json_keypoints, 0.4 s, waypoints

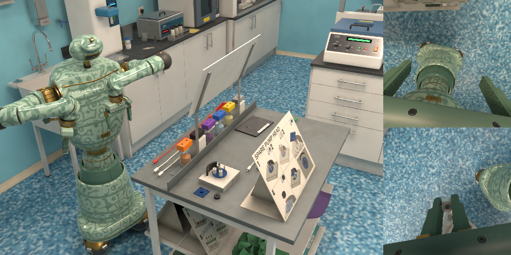R 386 -319 172, -10 -25 -96, -92 38 0, 15. L 348 -7 170, 0 0 -100, 0 -100 0, 110. Base. Camera 1786 -800 1030, -65 58 -49, 68 73 -4
{"right": {"points": [397.5, -289.2, 288.2, 401.9, -325.3, 172.5, 369.7, -311.9, 172.4]}, "left": {"points": [348.5, -6.8, 289.5, 348.4, -71.5, 169.4, 348.3, 58.5, 169.7]}, "base": [0.0, 0.0, 0.000]}

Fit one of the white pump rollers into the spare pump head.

{"right": {"points": [397.5, -288.3, 288.4, 399.7, -323.5, 172.8, 372.0, -312.1, 172.6]}, "left": {"points": [348.6, -5.9, 289.5, 348.5, -70.8, 169.4, 348.3, 59.2, 169.6]}, "base": [12.7, -28.8, 0.023]}
